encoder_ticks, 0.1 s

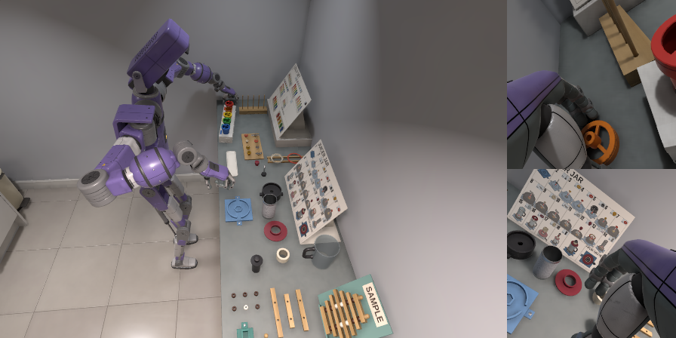R joints 92 111 -69 133 -93 66 -154, 292 -391 1192, 0 1 -100, 100 0 0, 56, tips 15 11 124, 24 82 125, 6 82 126, -10 40 66. L joints 49 73 -80 48 141 -24 -50, 380 637 876, 0 0 -100, -99 -17 0, 59, tips 15 -9 124, 24 -83 126, 6 -84 126, -10 -40 66. Torso joints 540. Base. Camera 310 -1147 2070, 10 69 -72, 99 -10 4
3093,3315,1259,3567,993,2799,292,56,15,11,124,24,82,125,6,82,126,-10,40,66,2611,2884,1133,2593,3656,1775,1475,59,15,-9,124,24,-83,126,6,-84,126,-10,-40,66,540,0,0,2048

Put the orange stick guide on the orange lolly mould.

3093,3315,1259,3567,993,2799,292,56,15,11,124,24,82,125,6,82,126,-10,40,65,2611,2884,1133,2594,3655,1776,1475,50,15,-15,124,24,-79,126,6,-79,126,-10,-40,66,540,0,0,2048
